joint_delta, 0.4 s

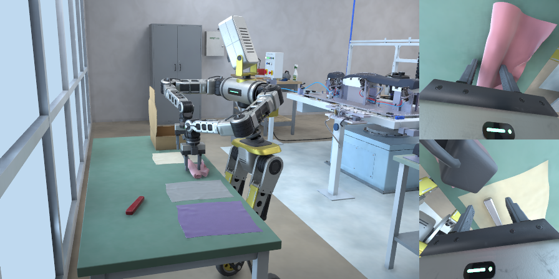R joints 91 31 -106 118 -96 76 -157, 346 -81 77, 0 0 -100, 90 -43 0, 70. L joints 70 28 -92 104 70 -83 -28, 386 67 16, 0 -1 -100, -96 27 0, 50. Torso joints 455. Base. Camera 1180 1539 580, -50 -83 -25, -86 51 2

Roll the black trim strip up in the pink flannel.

L500501500500500500500493 B500500500
